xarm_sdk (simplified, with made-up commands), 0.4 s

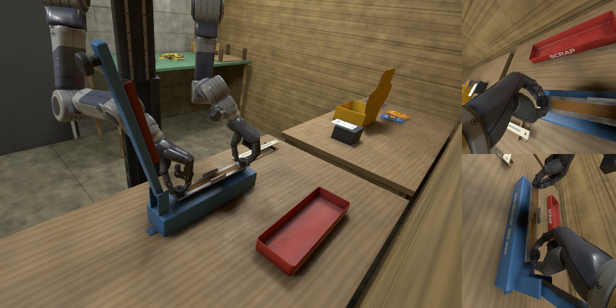R 489 -40 903, 31 -5 -95, 18 98 1, 12, tips 12 28 124, 24 64 126, 7 45 63, -10 43 56, -22 42 51. L 425 203 903, 0 1 -100, -65 -76 -1, 22, tips 15 -26 124, 24 -63 126, 6 -62 125, -10 -43 56, -22 -42 51. Base. Camera 999 -230 1325, -72 48 -50, 50 86 10
right.set_servo_cartesian([489.0, -39.6, 903.3, 179.5, 18.5, 169.3])
right.set_gripper_position(104)
right.move_thumb(11.8, 28.0, 124.4)
right.move_index(23.7, 64.4, 126.0)
right.move_middle(6.7, 45.1, 62.8)
right.move_ring(-10.3, 43.1, 56.0)
right.move_little(-22.1, 42.0, 51.2)
left.set_servo_cartesian([424.7, 203.3, 902.5, -179.5, 0.2, -40.6])
left.set_gripper_position(194)
left.move_thumb(14.7, -25.5, 124.5)
left.move_index(23.9, -62.9, 126.4)
left.move_middle(6.1, -62.0, 125.4)
left.move_ring(-9.7, -43.3, 55.7)
left.move_little(-21.9, -41.7, 50.8)
base.move(0.0, 0.0, 0.0)

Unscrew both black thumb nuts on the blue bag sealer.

right.set_servo_cartesian([490.0, -39.6, 901.9, 180.1, 18.2, 132.3])
right.set_gripper_position(250)
right.move_thumb(13.1, 15.7, 124.3)
right.move_index(22.1, 78.5, 125.9)
right.move_middle(6.7, 43.6, 68.3)
right.move_ring(-10.3, 42.6, 59.0)
right.move_little(-21.5, 40.5, 54.2)
left.set_servo_cartesian([426.4, 202.3, 901.7, -180.1, 0.1, -77.6])
left.set_gripper_position(389)
left.move_thumb(14.9, -14.9, 124.4)
left.move_index(23.9, -77.3, 125.8)
left.move_middle(6.3, -77.5, 124.9)
left.move_ring(-9.7, -41.8, 59.7)
left.move_little(-21.4, -40.2, 53.8)
base.move(-0.1, -0.1, 0.0)
